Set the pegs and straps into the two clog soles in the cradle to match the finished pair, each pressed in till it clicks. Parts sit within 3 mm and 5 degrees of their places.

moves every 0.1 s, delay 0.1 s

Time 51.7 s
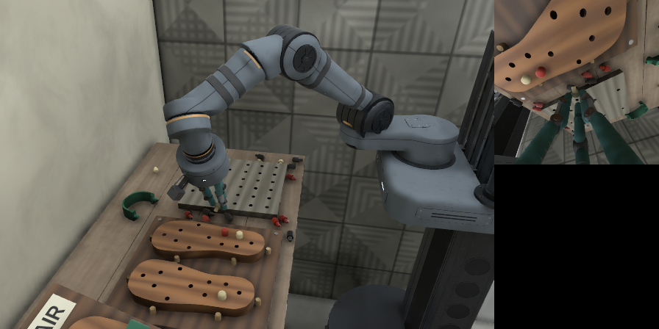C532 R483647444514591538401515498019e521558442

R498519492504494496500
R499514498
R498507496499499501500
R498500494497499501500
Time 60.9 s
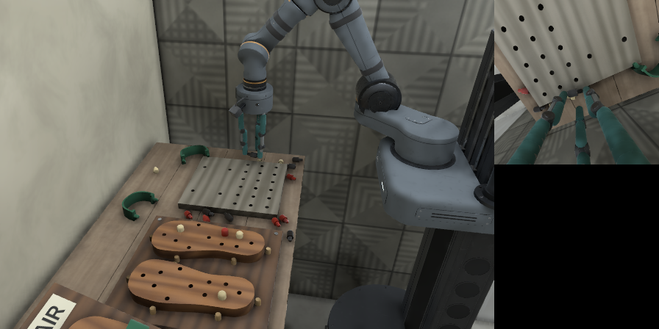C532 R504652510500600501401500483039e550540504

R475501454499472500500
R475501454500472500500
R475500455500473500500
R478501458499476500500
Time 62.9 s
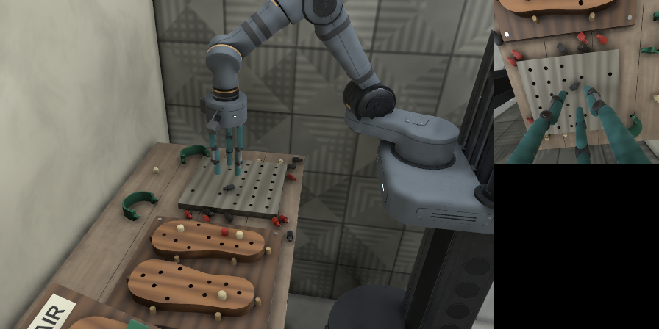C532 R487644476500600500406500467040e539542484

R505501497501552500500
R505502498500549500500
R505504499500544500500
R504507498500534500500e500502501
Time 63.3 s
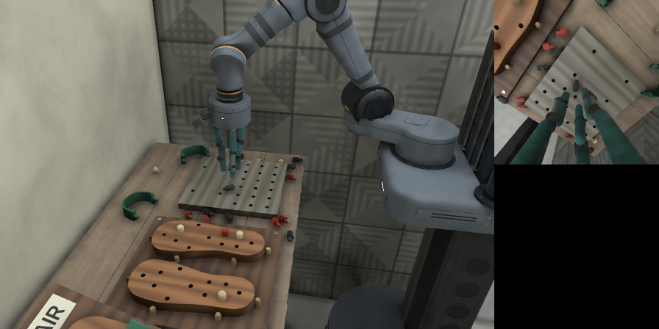C532 R489644475500600501405500532030e540541482

R504510498500524500500e499503501
R502507500500512500500
hold
R500500499500500500500
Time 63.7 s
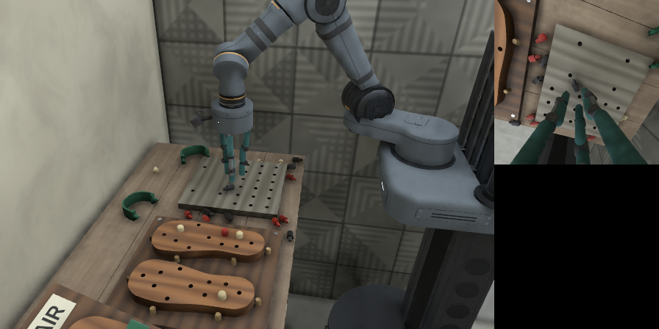C532 R491648475500600501424500565030e540541482

hold
hold
hold
R500511501500498500500
R500521501500497500500
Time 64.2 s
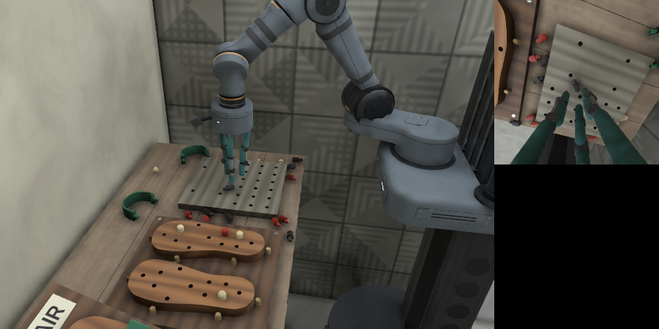C532 R491648474500600501424500565030e540541482

R500522500
R499517499
R500509500
R500503500500500500487
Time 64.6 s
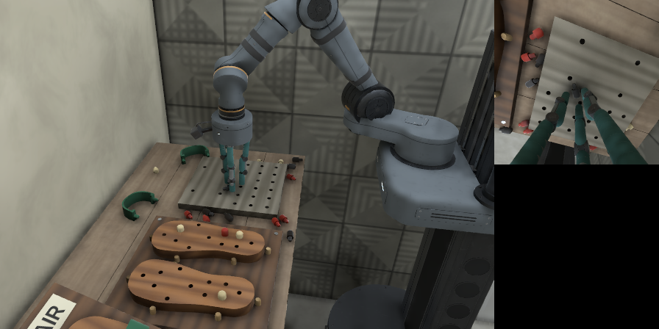C532 R491656474500600501422500563030e535544481

hold
R500500500
hold
R500498500
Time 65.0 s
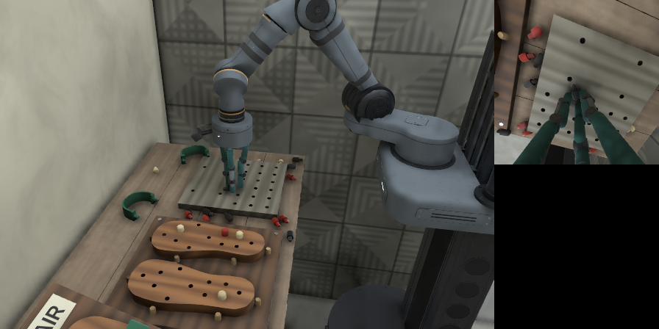C532 R491657474500600501422500563020e535545481

R500488499500499500500
R499478494502495499500
R495475479508485496500
R491479463514474493500
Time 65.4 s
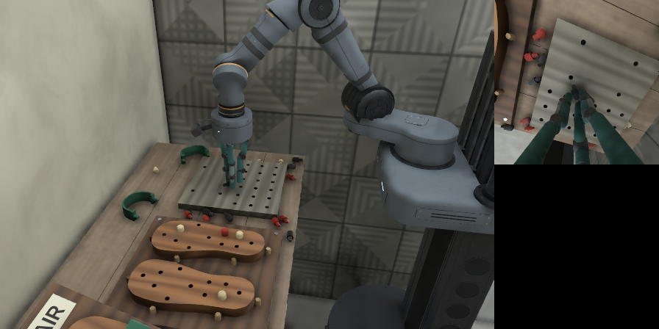C532 R491653474500600501421500562019e537543480

R487489451518467489500
R487497448519465486500
R488501449518466483500
R489503452516469482500
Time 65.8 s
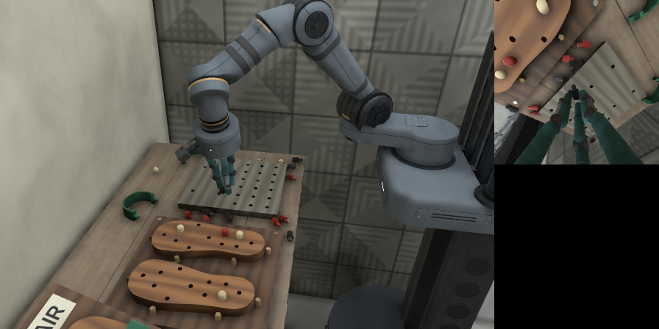C532 R486646455510596526402504521019e527549457

R492511465511477486500
R495517479506486492500
R497517492503494497500
R499513496501498499500
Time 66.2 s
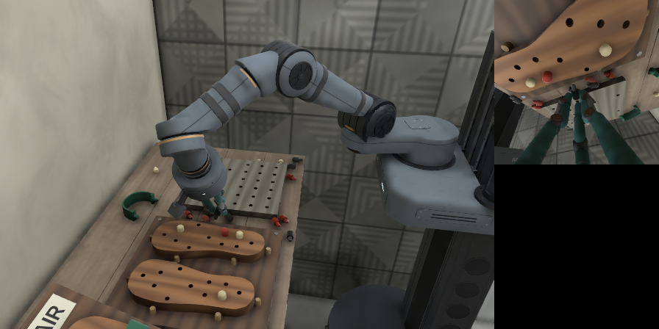C532 R482650440516587547404524489019e518565433

R499506495
R498500494499500501500
R498496496496500502500
R499494497491500503500
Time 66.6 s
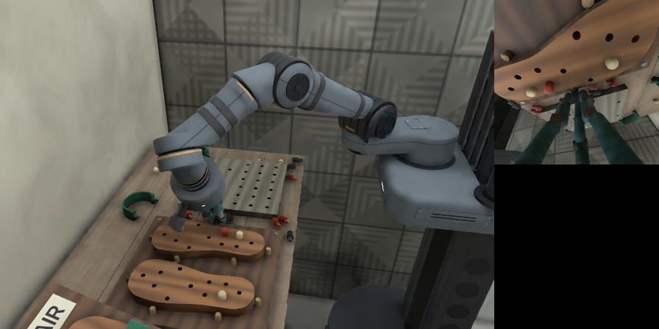C532 R482653438516586548404525488019e517568431

R498494496486500505500
R498495496484500505500
R498497496485500505500
R499497496487500504500
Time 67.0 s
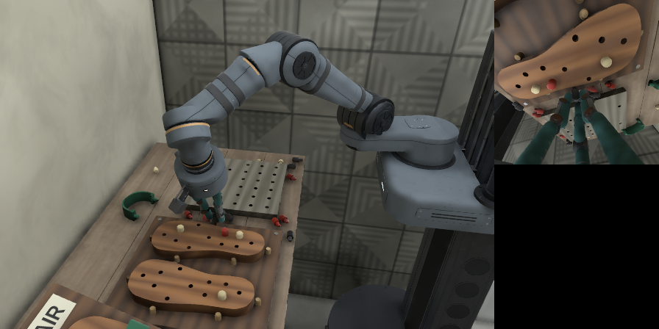C532 R481651437511593534403517485020e521559440

R500492498492500502500
R500486499497501500500
R502484493500507499500
R504486486502514499500
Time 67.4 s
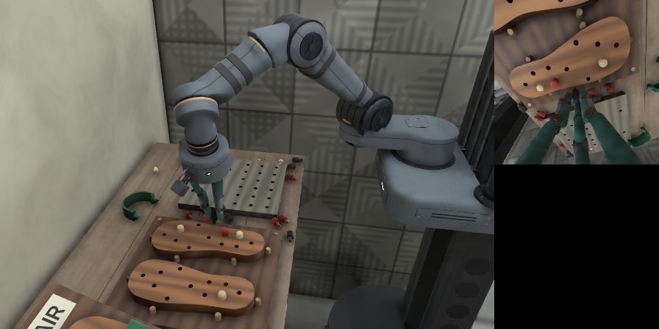C532 R481647436507598519402510483019e524554447

R506488477503524498500
R508491471504532497500
R509500469504532497500
R508509472504527498500
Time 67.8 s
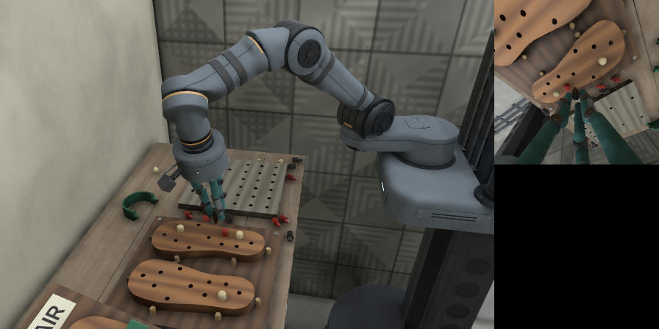C532 R483642426516597519402513516019e522557440

R506512480503518498500
R504511488502510499500
R502507495
R501502498
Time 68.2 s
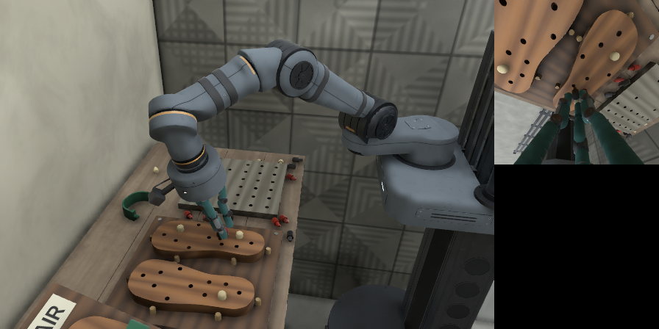C532 R486646417524595518411514544019e518563433

hold
hold
hold
R499503500501500498495
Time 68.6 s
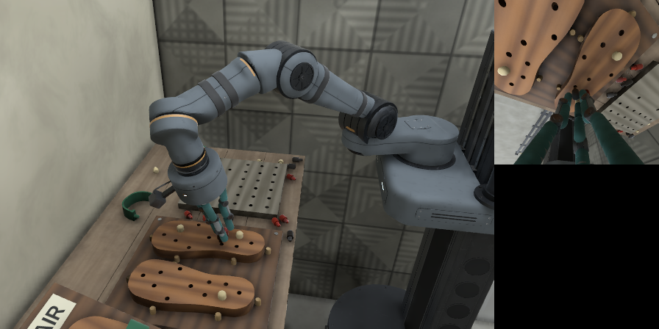C532 R486646417524596518412514545019e519563432

R499505500501500497500
R501506500501500498500
R503505501
R502504501
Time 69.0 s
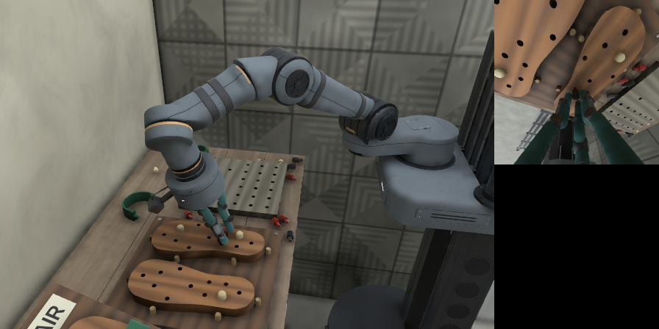C532 R486648417527595519412516545019e517566431

R499504500
hold
hold
hold
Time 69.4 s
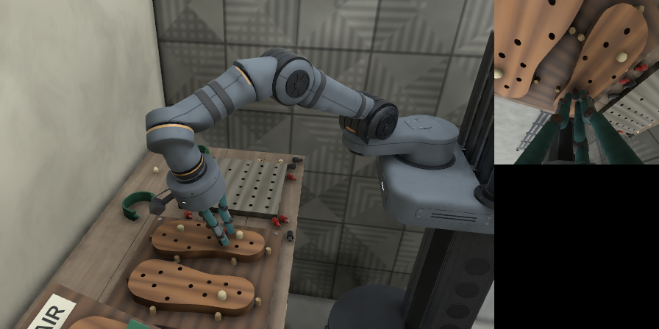C532 R486649417526595519412516545019e517566431

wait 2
R499504500500500500492
R499508500
R499510499
R499510499
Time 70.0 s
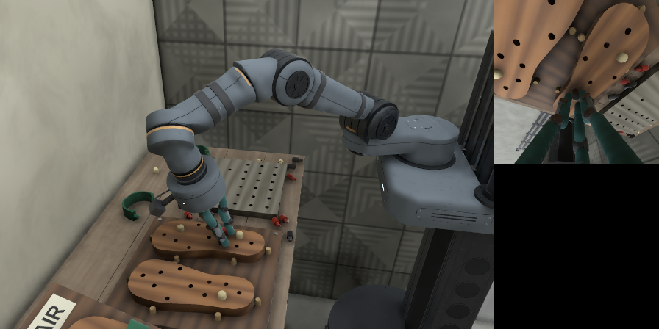C532 R486650417526595519412515545019e516567431

R500508500
R500507500
hold
hold
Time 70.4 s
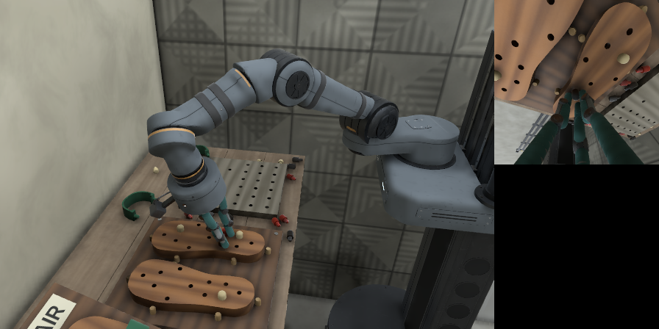C532 R486651417526595519412515545018e516567431

R500504500
R499501500500500500510
R499500500500500500509
hold
hold
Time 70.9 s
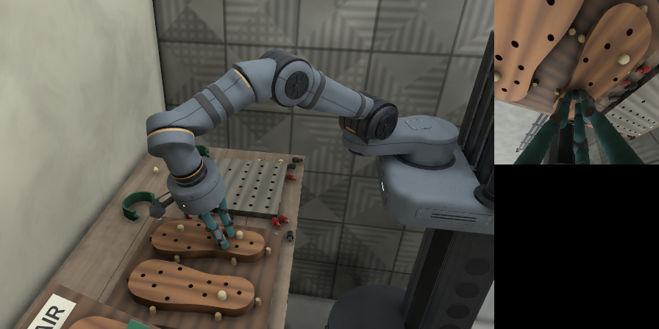C532 R486652417526595519412515545024e516567431

R501498500
R501491500
R501482502500501500500
R506480513500504502500
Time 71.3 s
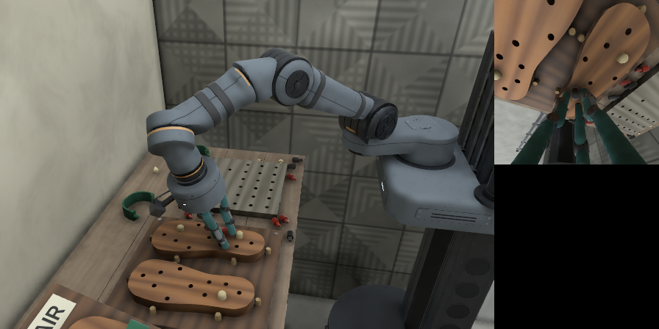C532 R486651417526595519412515545028e517566431

R514484526500508503503
R521491539500512504500e521468541
R524497546500515505500
R526499550500517505500
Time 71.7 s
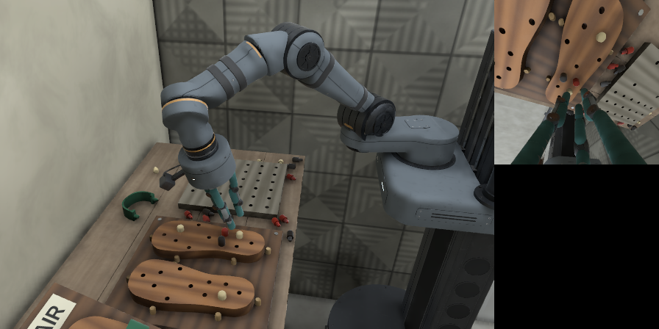C532 R492643427524596516417511554028e523555442

R527499549500517504500
R528500549500516504500
R527500549499516504500
R527499549499516503500
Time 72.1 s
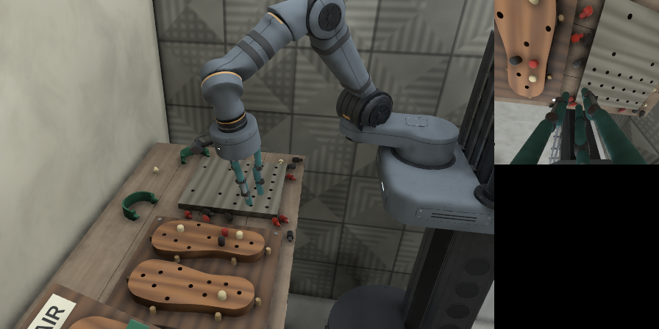C532 R503643448519598510432505573031e536543462

R527500549499517502500
R527501549499516502500
R526501548499515503500
R525503547500515502500
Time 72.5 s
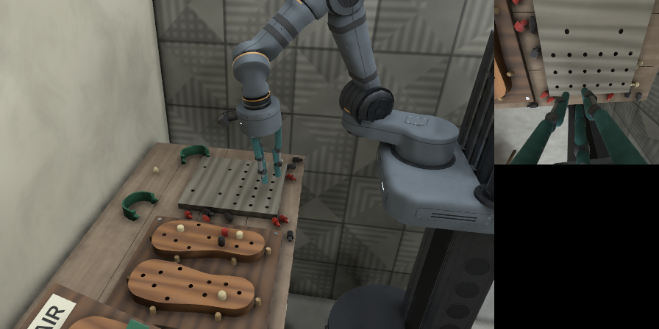C532 R515643469515599504452504588031e550536479

R524506545500513502500
R523509544499511501500
R523511542499510501500
R521512540500509501500
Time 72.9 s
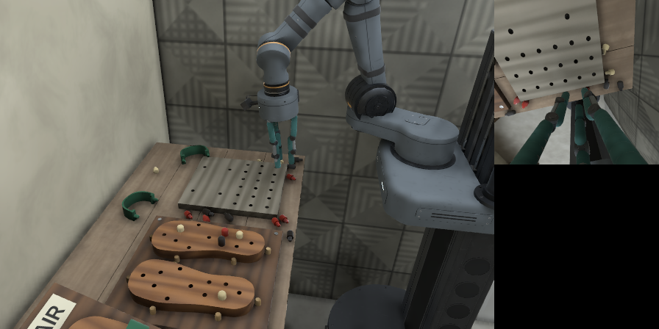C532 R526646489512599499470504595031e561533492

R519513535500507501500
R514511527500505500500
R510508518500503500500
R505504509
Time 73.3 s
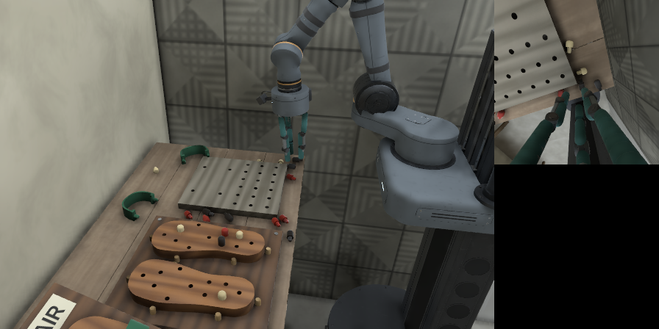C532 R534651504510599497481505598031e565533500

hold
hold
hold
hold
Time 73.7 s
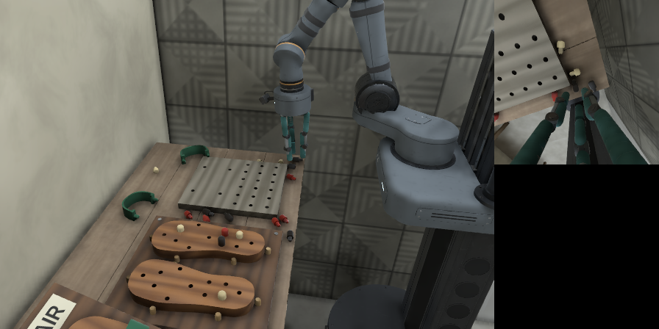C532 R535652507510599497482505598031e565534501

R501507499500502500500
R503514498500504500500e492504505
R503516499
R502514500
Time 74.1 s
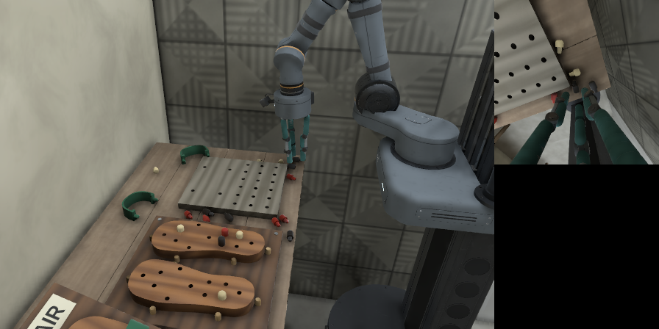C532 R536655506510599497485505599031e563534502

R501513499
R501512499
R501507500
R501502500500500500486
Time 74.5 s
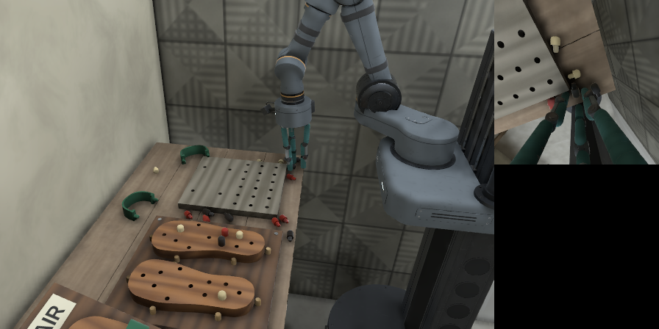C532 R536661506510599496486505599031e558537503

hold
hold
hold
R500498500
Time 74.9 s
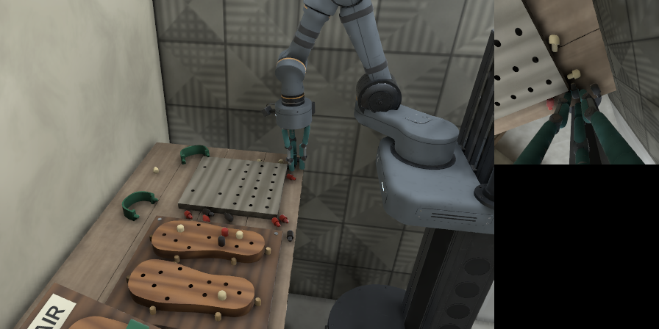C532 R537662506510599496486505599020e558537503

R500490500
R499480499
R495471494501496500500
R489466487503491499500
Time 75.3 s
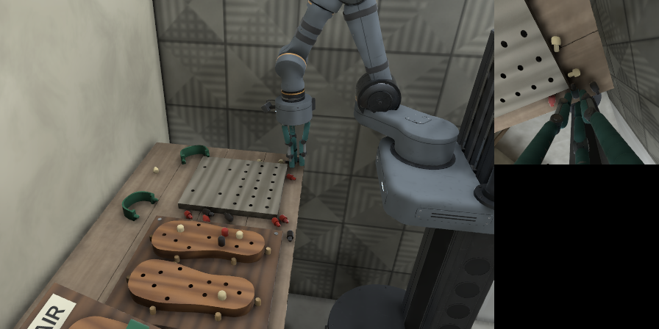C532 R537659506510599496486505599019e562535502

R479474474505481498500
R469486462507473497500
R464496455509469495500
R463500453509469494500
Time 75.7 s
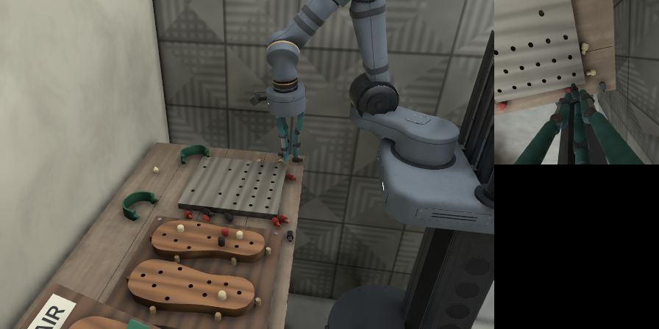C532 R528646496511599506461499592019e563533493

R463501454508469493500
R463500455507469492500
R464501456507469491500
R464501455507469490500
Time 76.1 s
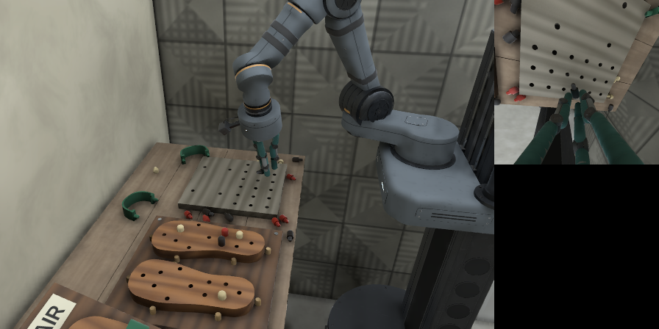C532 R514646478515596523427495568019e544538473

R464501455507470488500
R464501456507472487500
R464501456507472486500
R465502457506473485500
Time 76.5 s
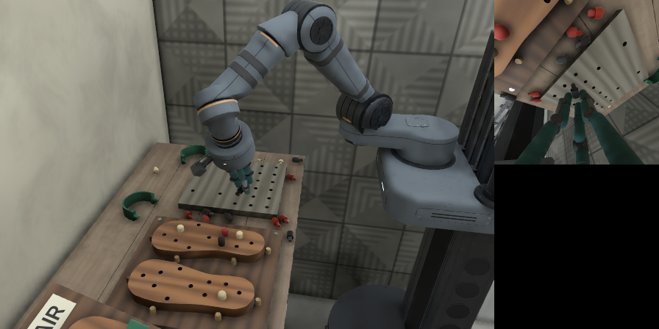C532 R496646457518589542403508524019e527550449

R470506463505477487500
R477511473504483490500
R487515487502490494500
R495516497
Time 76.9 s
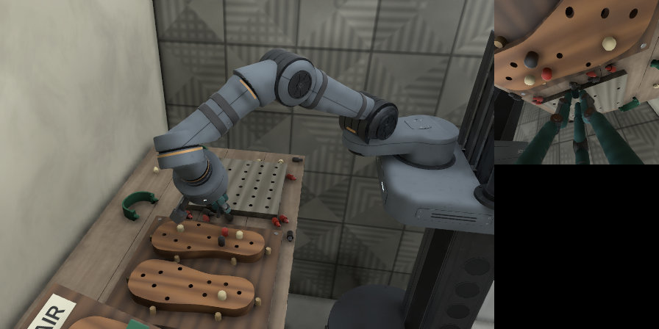C532 R484648441519582554404526495019e517568428

R498510502
R499503501500500501500
hold
hold
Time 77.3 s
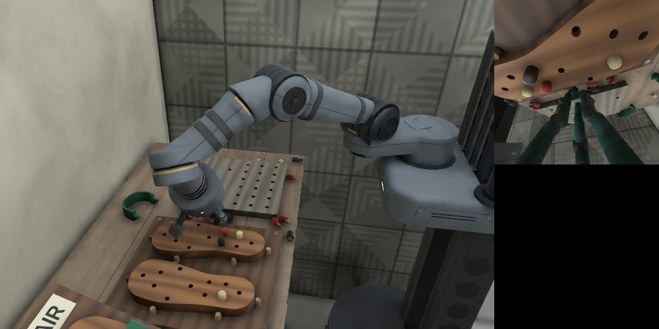C532 R482653440519581556405530490019e515572426

hold
hold
hold
R499499497
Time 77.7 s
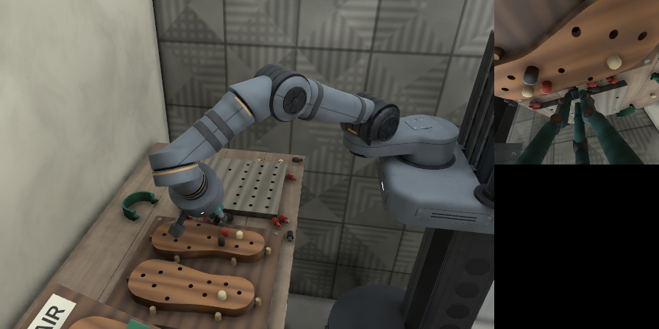C532 R482653440519581556405529490019e515572426

R497499495
R498497495498501501500
R498495497495500502500
R498494497489500504500
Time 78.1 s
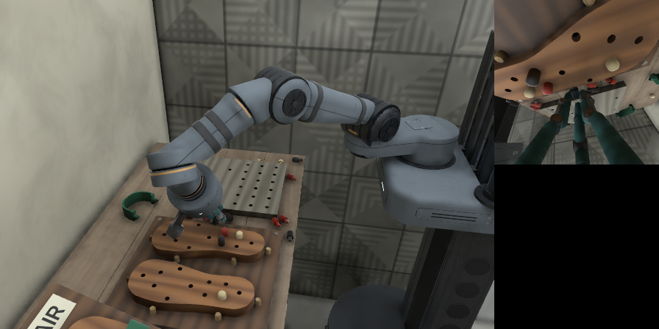C532 R481653438519581556405529490019e515572426

R499495497484500505500
R499496497481500506500
R499496496481500506500
R499497496484500505500e512482532
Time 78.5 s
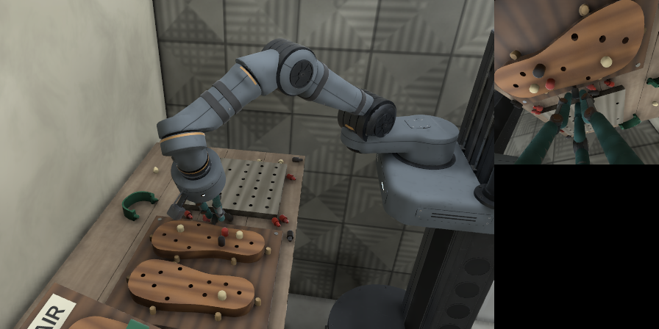C532 R481651437512592537403519485019e519561436

R499498497488500504500
R499493499493500502500
R500487498
R500487488500496500500
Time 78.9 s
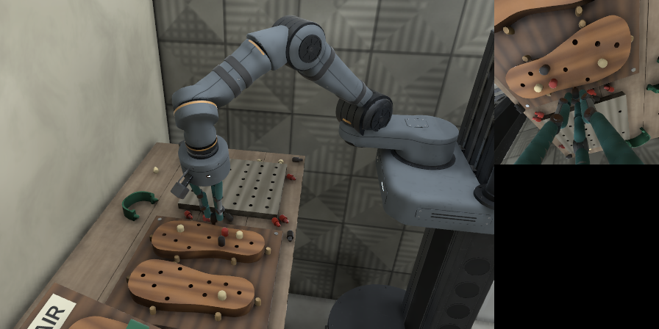C532 R480649436506598520402510482019e524555447

R500490475501491500500
R500492459503484500500
R500493448504479501500
R500496442504477501500
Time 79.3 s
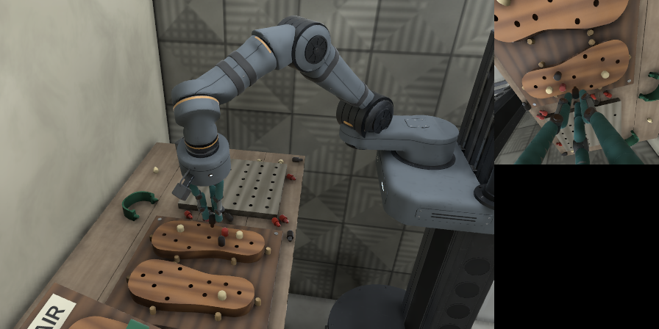C532 R480644426503598522405510469019e525555440

R500500444504477500500
R500504447504479500500
R499507453503484500500
R500508464502490500500
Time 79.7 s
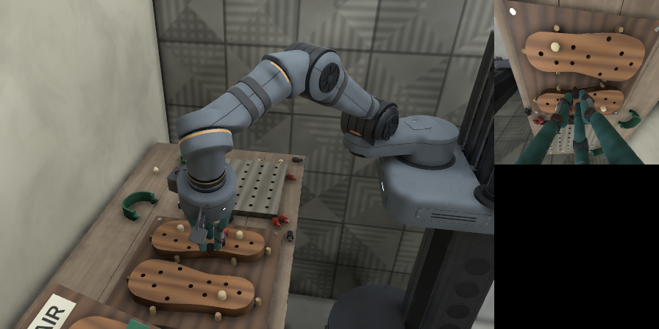C532 R480643402495596527421513440019e527562420

R499507477501494501500
R499504489500497501500
hold
hold
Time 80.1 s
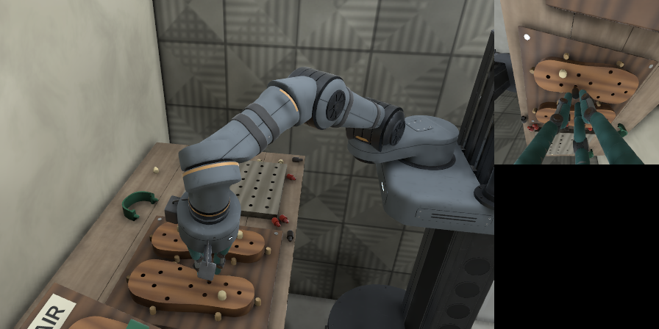C532 R480646390492595529428514432019e528568410

hold
hold
R499501500501500500495
R499502500501500501500
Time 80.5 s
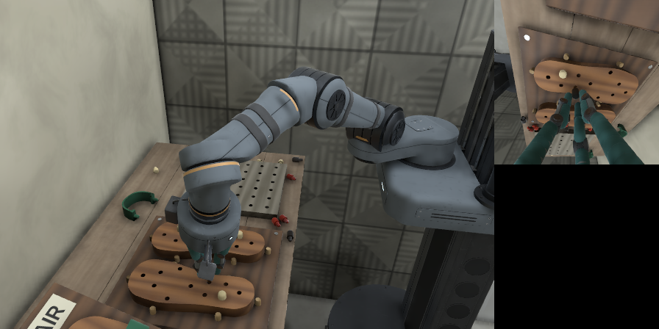C532 R480646390491595529428514432019e528568410

R499504501501500501500
R500505503
R500505503
R500504500
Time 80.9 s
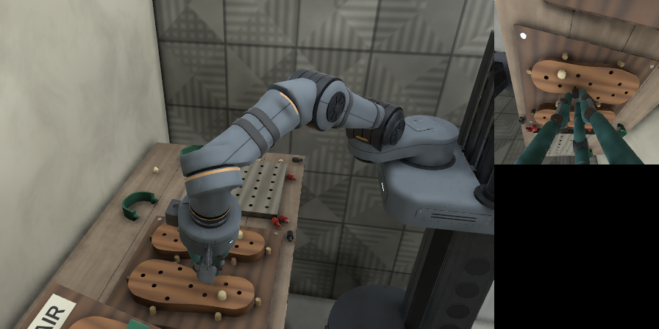C532 R480647391491595530428514432019e528569409

hold
hold
R500505499500500500492
R500508500
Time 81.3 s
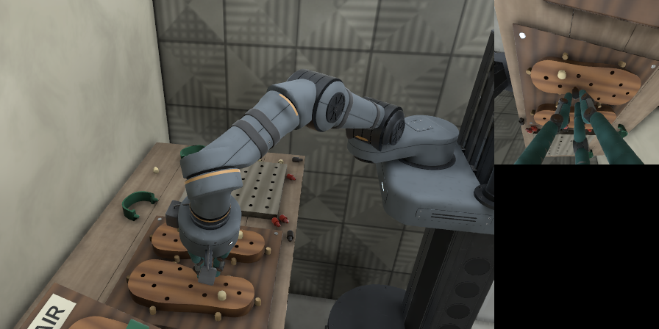C532 R480648391491595530428514432019e528569409

R500510500
R500510500
hold
R500507499
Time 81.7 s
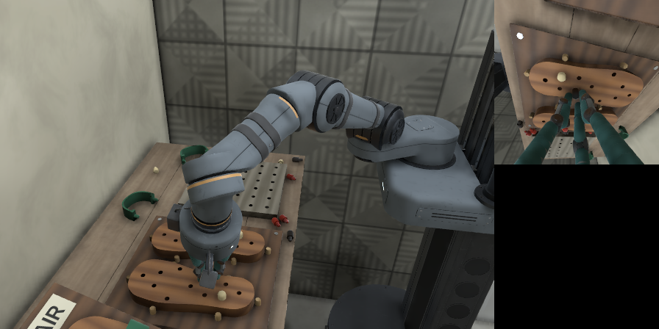C532 R480651391490595530428514432018e528570409

hold
hold
R500503500
R500500500500500500510
R500500500500500500509
